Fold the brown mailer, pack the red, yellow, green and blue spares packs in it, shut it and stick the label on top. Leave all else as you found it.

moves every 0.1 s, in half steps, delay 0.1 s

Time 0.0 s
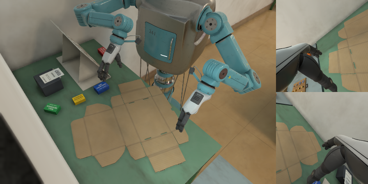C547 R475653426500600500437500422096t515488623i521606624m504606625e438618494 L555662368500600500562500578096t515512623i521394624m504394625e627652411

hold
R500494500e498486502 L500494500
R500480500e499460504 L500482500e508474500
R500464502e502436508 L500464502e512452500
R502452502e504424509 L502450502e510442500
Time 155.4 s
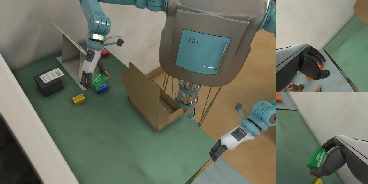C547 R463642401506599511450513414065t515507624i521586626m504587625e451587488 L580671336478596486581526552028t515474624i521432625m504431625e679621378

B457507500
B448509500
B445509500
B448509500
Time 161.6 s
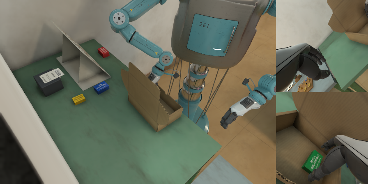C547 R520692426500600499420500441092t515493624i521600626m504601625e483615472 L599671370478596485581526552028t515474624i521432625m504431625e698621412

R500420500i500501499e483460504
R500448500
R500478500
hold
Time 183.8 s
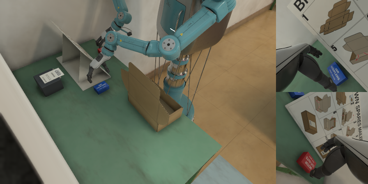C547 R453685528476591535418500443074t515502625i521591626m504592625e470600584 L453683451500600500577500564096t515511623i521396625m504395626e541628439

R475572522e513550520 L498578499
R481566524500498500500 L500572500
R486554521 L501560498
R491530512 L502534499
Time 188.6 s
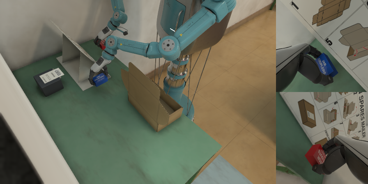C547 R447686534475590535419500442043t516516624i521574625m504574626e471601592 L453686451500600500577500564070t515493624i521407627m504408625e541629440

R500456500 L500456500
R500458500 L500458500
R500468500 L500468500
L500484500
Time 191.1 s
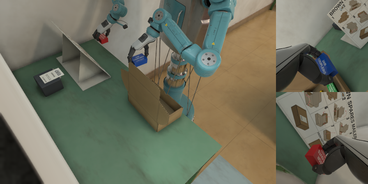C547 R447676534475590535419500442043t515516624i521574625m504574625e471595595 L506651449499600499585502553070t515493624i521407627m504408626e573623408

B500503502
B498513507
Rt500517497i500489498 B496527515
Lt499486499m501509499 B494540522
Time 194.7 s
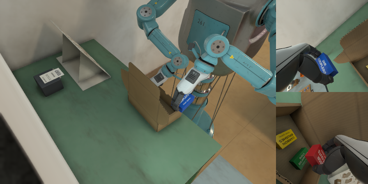C547 R521685425475590534419500441043t515516624i521574625m504574625e515615483 L547637372507600507571490569070t516493625i521407626m504408625e626613364

R497556501e518526500
R496546503
R497526501
hold
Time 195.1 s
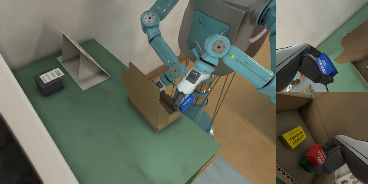C547 R520696425475590535419500441043t515516624i521574625m504574625e520621482 L548637372506600507571491569070t516493625i521407626m504408625e627613364

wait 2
Rt500513499i500492499m501495499
Rt500504500i500497500m500498500
Rt500499500i500501500m500501500
Ri500501500m500501500
Rt500499500i500502500m500502500 Lt498486499i501503501
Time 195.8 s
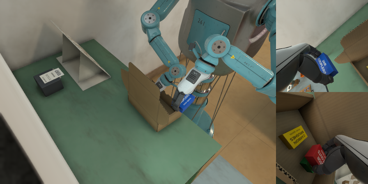C547 R520697425475591534419500441045t515514625i521574626m504574626e520622482 L548637372506600507571491569070t516493625i521407626m504408625e627613364

Rt500498500i500502500m500503500
Rt500495500i500507500m500507500
Rt500490500i500512500m500512500
Ri500511500m500511500
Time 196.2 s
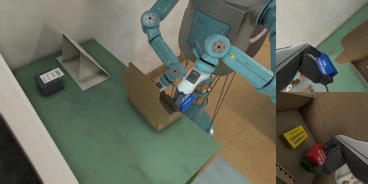C547 R520697425475591534419500441051t514512624i521578626m504579626e520622482 L548637372506600507571491569070t514493625i521407627m505408625e627613364

Rt501495500
Rt501499500 Lt501487499
hold
hold
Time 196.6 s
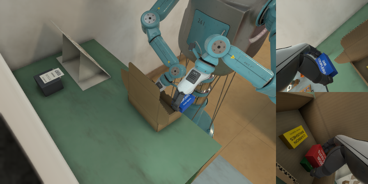C547 R520697425475591534419500441070t515504625i521589626m504589626e520622482 L548637372506600507571491569070t514493625i522407627m505408625e627613364

hold
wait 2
R500496500
R500472500
R500442500 L500502504
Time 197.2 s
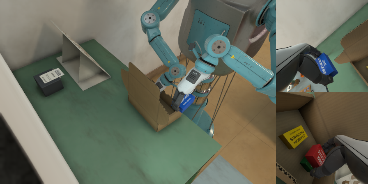C547 R520697425475591534419500441070t515504625i521589626m504589626e520622482 L548637372506600507571491569070t515493625i522407627m505408625e627613364

R496412507500500496500 L505510521501508507500
R491400522501496489500e443440527 L508520542502516514500
R473420565500490473500 L507536564502520519500
R455452605497484458500 L503556578501522521500
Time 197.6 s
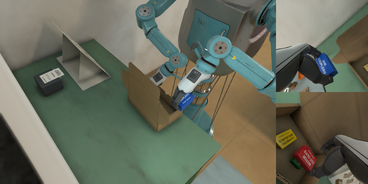C547 R520680427478592533420502440070t515504625i521589626m504589626e512613485 L548639376502600507576494565070t515493624i522407627m505408625e630615364

R439470626490480463500 L488574584499518515500
R434478628484482478500e440466690 L478584578498512508500
R433486616480486499500 L469592569496506503500
R433492600477488515500 L461596559495500497500
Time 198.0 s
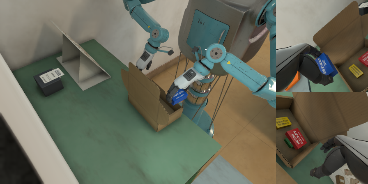C547 R509672451495597525431514429070t515504625i521589626m504589626e495605520 L546654393492599507584503555070t515493624i522407627m505408625e633625369

R444498577478492520500 L455598553493496492500t501487500i499503501m500510500
R459500553483498520500 L452596545492492489500e436542550
R477502527491500513500 L461596532494492490500e449534546
L472592519496494494500e470528541
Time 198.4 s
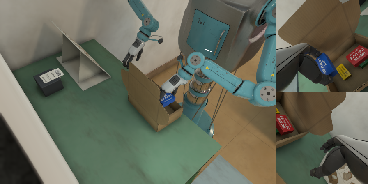C547 R497671467481598509435494424070t515504625i521589626m504589626e496604547 L537674404497600502582501557071t516493625i521406627m504409626e622636379

R500500500 L486584509e492524529
L496570503
L501556498
L501542498
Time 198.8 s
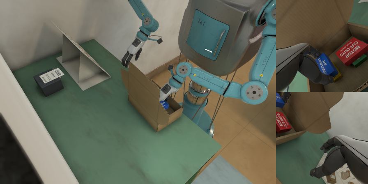C547 R496671468479598508435492424070t515504625i521589626m504589626e497604548 L534692407500600500581500559071t516493625i521406627m504409626e619642386

L501524498
hold
hold
hold
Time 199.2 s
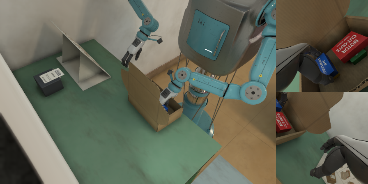C547 R496671468479598508435492424070t515504625i521589626m504589626e497604548 L534698407500600500581500559071t516493625i521406627m504409626e619643387

hold
hold
L500500500498500499500
R499500502
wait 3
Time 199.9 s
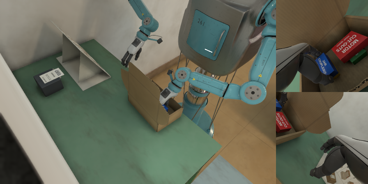C547 R496671468479598508435492424070t515504625i521589626m504589626e497604549 L534698407500600500581500559071t516494625i521406627m504408626e619643387

L500502500t500493500i500502500m500504500
Lt499500500i500501500m500501500
Lt500501500i500499500m500499500
Lt500501500i500498500m500498500
Lt500502500i500497500m500498500
Lt500502500i500498500m500497500
Lt500512500i500495499m500491500
Li500493498
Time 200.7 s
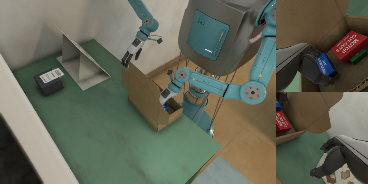C547 R496671468479598508435492424070t515504625i521589626m504589626e497604549 L534698407500600500581500559079t516497625i521402627m504405626e619643387

Lt500509499i500493498
hold
hold
hold
hold
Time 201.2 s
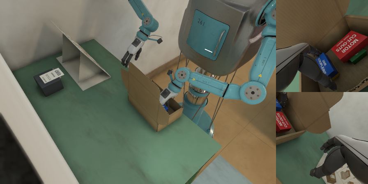C547 R496671468479598508435492424070t515504625i521589626m504589626e497604549 L534698407500600500581500559096t516509624i521395624m504398626e619643387

Li500501500
L500486500
L500464500i500502501
L500442500i500499500
L500426500e488476480
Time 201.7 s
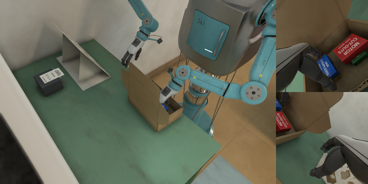C547 R496671468479598508435492424070t515504625i521589626m504589626e497604549 L534693407500600500581500559096t516509624i521399626m504398626e619643387

L500426500
L500438500
L500460500
L498480499
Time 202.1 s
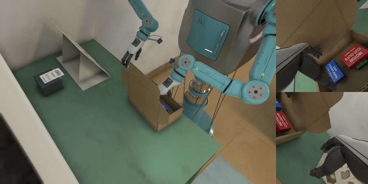C547 R496671468479598508435492424070t515504625i521589626m504589626e497604549 L534679407500600500581501559096t516509624i521398625m504398626e617639383

L500496500
hold
hold
L510488521500510496500t500498501i500499500m500499500
L520472544502522492500t500494502i500501501m500501500
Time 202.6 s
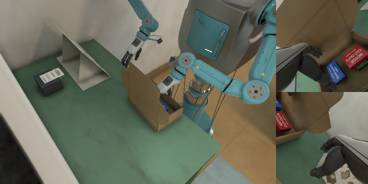C547 R496671468479598508435492424070t515504625i521589626m504589626e497604549 L534678407500600500581500559096t516509624i521398625m504398626e616638383

L530456565502536488500t500499500i501500500
L536446570499546484500t499498500i500501500m500500499
L537442564498554486500t499495501i500503501m500501500e478468482
L533442549497560489500t500502500i500498500
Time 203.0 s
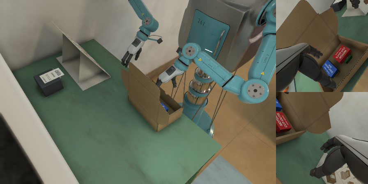C547 R496671468479598508435492424070t515504625i521589626m504589626e497604549 L540669418508600499592493538092t516506625i521400626m504398626e614636382

L531446527495562493500
L527450509496562495500t500504499i500497499
L520454492496562500500
L515458479494562504500i500498499
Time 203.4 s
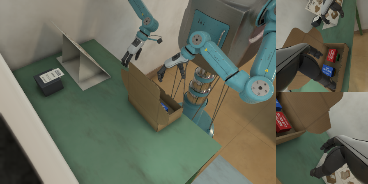C547 R496671468479598508435492424070t515504625i521589626m504589626e497604549 L547658425511599491599489495092t515507625i521401626m504399626e613628376

L514462469495560506500
L512464459495558509500i500496499
L508468450495558511500
L505470442495560511500
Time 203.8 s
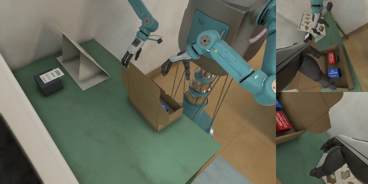C547 R496671468479598508435492424070t515504625i521589626m504589626e497604549 L549650419500599483588492454092t515507624i521402627m504399626e621619368

L504472435495558513500i500499500
L503474429494558515500
L500476421496558516500
L498478416495558518500
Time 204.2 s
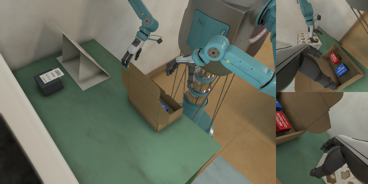C547 R496671468479598508435492424070t515504625i521589626m504589626e497604549 L550644405483597483562497421094t515507624i521399626m504399626e632612362

L497480411495556518500
L496482408495556518500
L496482408497552519500
L494484411498546517500
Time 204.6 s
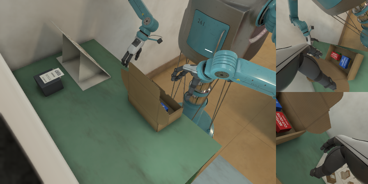C547 R496671468479598508435492424070t515504625i521589626m504589626e497604549 L548639387465593491525500403094t515507624i521399626m504399626e636609361

L492488424497538514500
L494492441496530512500
L497496467497516505500
L499498488
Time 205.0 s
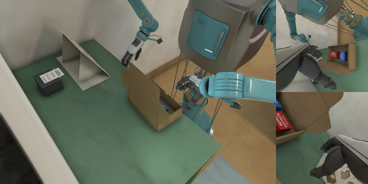C547 R496671468479598508435492424070t515504625i521589626m504589626e497604549 L546636371454589503497501400094t515507624i521399626m504399626e630608361

L501500498498500499500
hold
hold
B500496502
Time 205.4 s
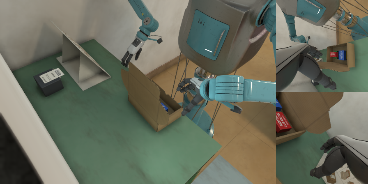C547 R496671468479598508435492424070t515504625i521589626m504589626e497604549 L546635370454589503494500400094t515507624i521399626m504399626e629608361

B501485510
R499502502 B503471520
L494500506 B504458529
B505448535
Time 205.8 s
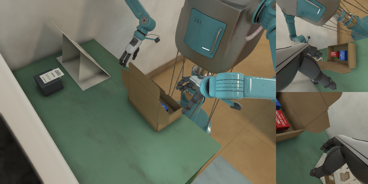C547 R492671469479597507438492422070t515504625i521589626m504589626e491604550 L546636373453588501499500400094t515507624i521399626m504399626e629608367

B506443538
B506444538
B505450534
B504460528
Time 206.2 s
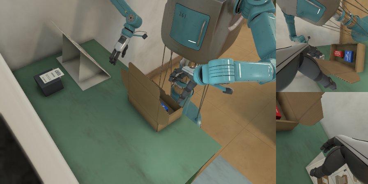C547 R477672474478598504448492415070t515504625i521589626m504589626e468604553 L542636384454589495510500401094t515507624i521399626m504399626e626608387

B502473519
B501488509
hold
hold
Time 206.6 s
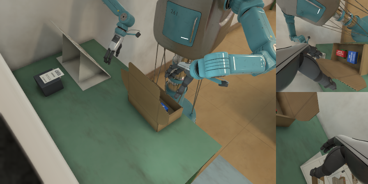C547 R471672475478598503452492413070t515504625i521589626m504589626e455604553 L540636389454589493515500401094t515507624i521399626m504399626e623608397

hold
R499500502
hold
hold
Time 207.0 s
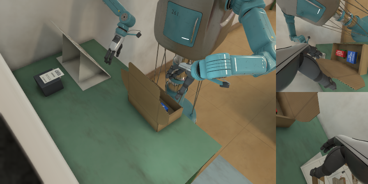C547 R471672474478598503452492413070t515504625i521589626m504589626e455604553 L540636388454589493515500401094t515507624i521399626m504399626e623608397

hold
R503470493506490499500t500495500i500506500m500505500 L503506505498496499500
R507438485513478500500t500490500i500511500m500510500 L508512512495494496500
R512410476519466502500t500489500i500511500m500511500 L511520514495492493500
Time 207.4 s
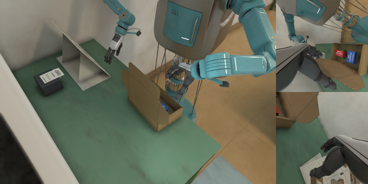C547 R472667473478597505456495410076t515501625i521592626m504592626e455603553 L541636389455589492517499401094t515507624i521399626m504399626e624608397

R517396470523456503500 L511526514497492495500
R522388464524446502500e495422468 L505532507
R527390460523442503500e498422465 L500536500500500500500
R531402458519440505500e504434457 L493534492503506503500
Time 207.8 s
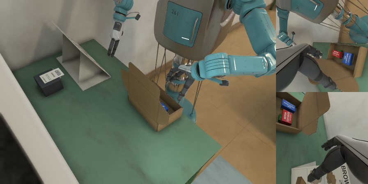C547 R475645467473595512488509401094t515492624i521601626m504601626e453589548 L542642391458590488521496402094t515507624i521399626m504399626e628610398

R535420456515438504500e507450457 L489528488503508505500
R538440456510438503500 L490518487503508505500
R541458456503438503500 L492512488503508505500
R545482457499438502500
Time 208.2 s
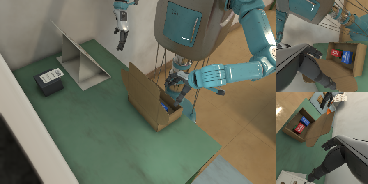C547 R482630457465593507532519407094t515492624i521601626m504601626e454578539 L541648389455589493515500401094t515507624i521399626m504399626e625612398

R547502455492438501500 L498502499
R551526453486440499500
R554546456481442498500
R552564458477446497500e503550477
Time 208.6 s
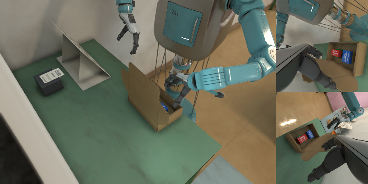C547 R493632447467593485569513429094t515492624i521601626m504601626e455580532 L540648388454588494514500401094t515507624i521399626m504399626e624613398

R548572459475452495500e504554483
R540568470478462495500
R529556480483474496500
R516532490490486497500
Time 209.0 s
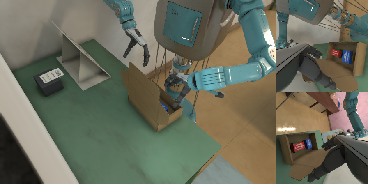C547 R503645438478590462588502453094t515492624i521601626m504601626e456591528 L540648388454588494514500401094t515507624i521399626m504399626e624613398

hold
R501500498
hold
hold
R482508481 L476508488
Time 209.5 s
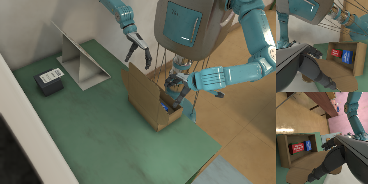C547 R504648437480589458590500457094t515492624i521601626m504601626e457595527 L540648388454588494514500401094t515507624i521399626m504399626e624613399

R463518463 L452518477
R457534455 L442534473
R462546459 L448546478
R476552475499500502500 L470552486
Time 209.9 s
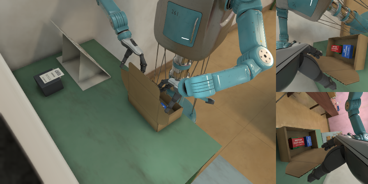C547 R497653430480589458590500457094t515492624i521601626m504601626e458597524 L531653384454589494514501401094t515507624i521399626m504399626e614613399

R490548490 L488550493
R497532497 L498532499
L500510500
hold
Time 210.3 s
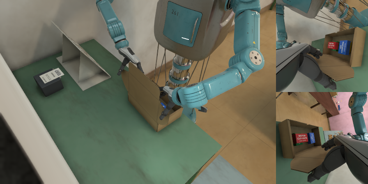C547 R495661427480588458590500457094t515492624i521601626m504601626e460603522 L528661383454588494514500401094t515507624i521399626m504399626e607616401

L500500500
hold
R500500500500504500500t500505500i500497500m500495500e498490499 L500500500500494500500t500494500i500504500m500505500
R500500500500512500500t500511500i500492500m500490500 L499500502500486500500t500489500i500510500m500510500
R502500501500520500500t500511500i500490500m500489500 L502500501500480500500t500489500i500510500m500511500
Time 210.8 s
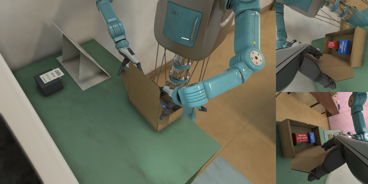C547 R495661428479588458589500455088t515495625i521598626m504599626e460602522 L528661383454588492517500401087t515504625i521402626m504402626e608616401

R503500505500524500500t500510499i500491499m500489499 L506500502500476500500t500490500i500509500m500511500
R507500508500526500500t500497500i500491500m500488500 L509498502500474500500t500503500i500509500m500511500
R507500511500528500500i500490500m500488500 L512500504500472500500i500509500m499512500e550502499
R510500510500532500500t501495500i500489500m500488500 L513500506500468500500i500509499m499512499
